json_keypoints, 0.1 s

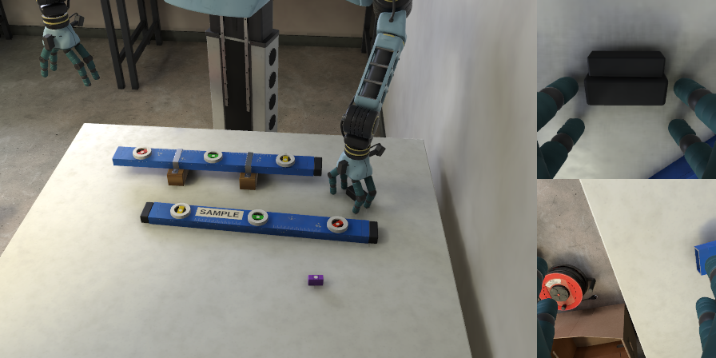R 422 -228 238, 0 0 -100, -6 100 0, 112, tips 19 -66 131, 19 66 131, -19 66 131, -19 -66 131. L 333 521 17, 3 -1 -100, 52 86 0, 69, tips 18 42 131, 19 -43 131, -19 -43 131, -19 43 131. Base. Camera 1365 772 929, -70 -32 -63, -42 91 0
{"right": {"points": [421.7, -228.1, 357.6, 426.2, -294.1, 237.8, 417.9, -162.7, 237.4], "thumb": [18.6, -65.9, 131.2], "index": [18.6, 65.7, 131.2], "middle": [-18.6, 65.7, 131.2], "ring": [-18.6, -65.7, 131.2]}, "left": {"points": [329.1, 523.2, 136.8, 355.8, 559.7, 17.1, 309.6, 483.2, 16.7], "thumb": [18.3, 42.3, 131.1], "index": [18.6, -43.2, 130.8], "middle": [-18.6, -42.5, 131.2], "ring": [-18.6, 42.9, 131.3]}, "base": [0.0, 0.0, 0.000]}

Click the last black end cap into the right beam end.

{"left": {"points": [329.1, 523.1, 136.8, 350.8, 551.2, 17.0, 314.7, 491.6, 16.7], "thumb": [18.3, 30.3, 131.1], "index": [18.6, -30.2, 130.8], "middle": [-18.6, -30.5, 131.2], "ring": [-18.6, 30.9, 131.3]}, "base": [0.1, -0.1, 0.000]}
